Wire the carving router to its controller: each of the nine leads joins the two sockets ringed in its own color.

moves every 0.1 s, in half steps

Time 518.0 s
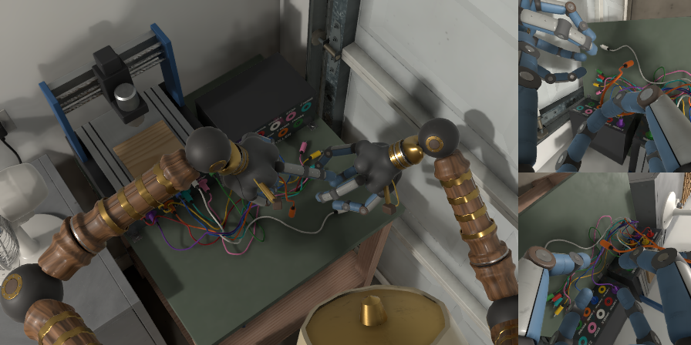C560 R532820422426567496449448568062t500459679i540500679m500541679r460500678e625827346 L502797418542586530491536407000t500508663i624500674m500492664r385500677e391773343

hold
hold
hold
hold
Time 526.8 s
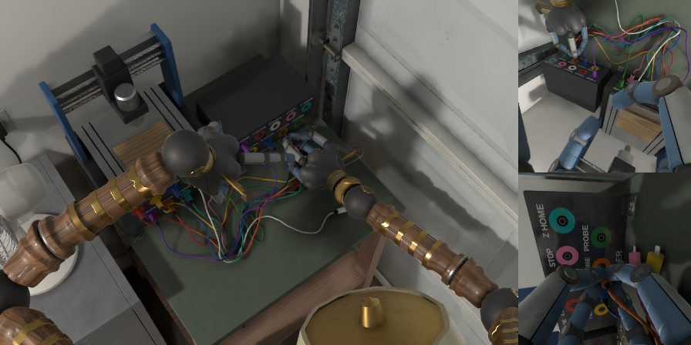C560 R513862482444525579453569445008t500489679i513499678m500516679r486500679e622826349 L473792423514588545505544411032t500526663i646500658m500474663r354500657e381761335

R484502524
R488504518
R491502510
R493502510
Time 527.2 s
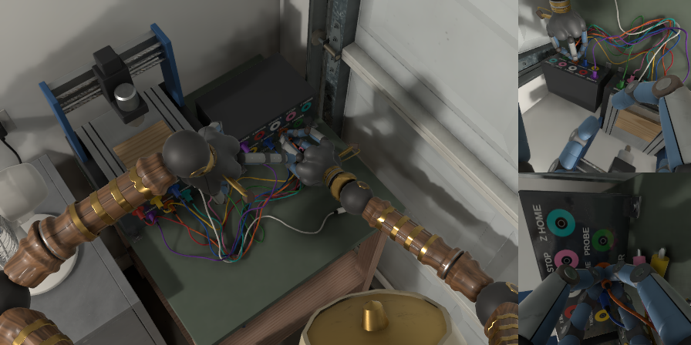C560 R511862484445526579453569445008t500489679i513499678m500516679r486501678e619824352 L474792422514588545505544411032t500526663i646500658m500474663r354500657e381761336

hold
hold
hold
R493502510
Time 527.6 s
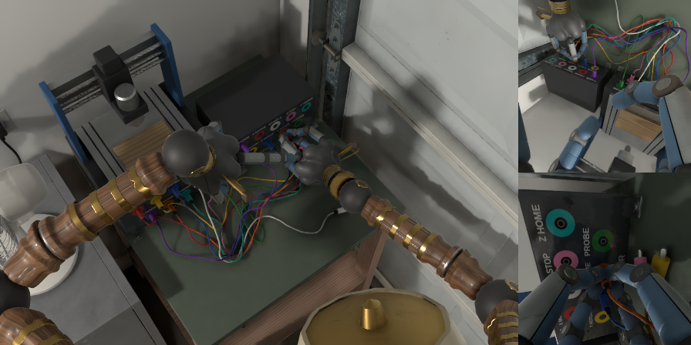C560 R511862485445527579454569444008t500489679i513498678m501516679r486500678e619824353 L474792423514588545505544411032t500526663i646500658m500474663r354500657e381761336

R491502510
hold
hold
hold
hold
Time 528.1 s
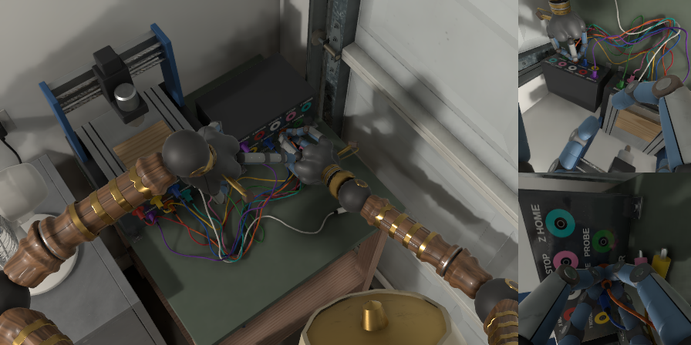C560 R511862485445527579454569444008t500489679i513498678m501516679r486501678e618823353 L474792422514588545505544411032t500526663i646500658m500474663r354500657e381761336

R493504510
R490506513
R488506516
R483506521498498505500
